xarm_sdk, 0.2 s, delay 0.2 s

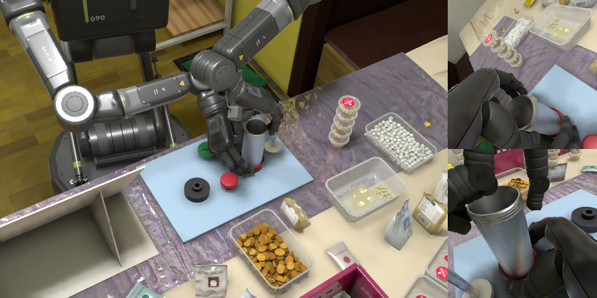R 494 249 28, 36 62 -69, 87 -49 1, 55, tips 15 13 124, 24 82 126, 7 82 125, -10 43 56, -22 42 51. L 498 252 131, -1 1 -100, -2 -100 -1, 57, tips 15 -11 124, 23 -83 126, 6 -83 125, -10 -40 66, -21 -39 60. Base. Camera 1321 -130 1139, -60 23 -77, 29 96 6
right.set_servo_cartesian([494.2, 248.5, 28.1, 179.3, -46.1, 60.9])
right.set_gripper_position(483)
right.move_thumb(14.8, 12.5, 124.3)
right.move_index(24.1, 81.9, 125.6)
right.move_middle(7.5, 82.2, 125.2)
right.move_ring(-10.0, 43.1, 55.8)
right.move_little(-21.8, 42.0, 51.2)
left.set_servo_cartesian([497.8, 252.0, 131.0, -179.6, 0.4, -1.3])
left.set_gripper_position(508)
left.move_thumb(15.2, -10.7, 124.4)
left.move_index(23.4, -83.0, 125.7)
left.move_middle(6.2, -83.1, 125.0)
left.move_ring(-9.8, -40.0, 65.9)
left.move_little(-21.3, -38.5, 59.5)
base.move(0.0, 0.0, 0.0)

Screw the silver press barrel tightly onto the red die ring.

right.set_servo_cartesian([493.7, 249.0, 25.9, 179.7, -46.0, 60.7])
right.set_gripper_position(354)
right.move_thumb(16.6, 45.6, 116.4)
right.move_index(22.0, 63.4, 122.4)
right.move_middle(6.2, 63.2, 121.0)
right.move_ring(-10.4, 42.6, 55.7)
right.move_little(-21.3, 41.5, 51.6)
left.set_servo_cartesian([497.6, 251.9, 130.6, -179.6, 0.5, -1.9])
left.set_gripper_position(450)
left.move_thumb(15.3, -17.7, 123.9)
left.move_index(23.4, -79.1, 124.7)
left.move_middle(6.2, -78.9, 124.5)
left.move_ring(-9.9, -39.9, 65.5)
left.move_little(-20.5, -38.7, 58.9)
base.move(0.1, 0.0, 0.0)
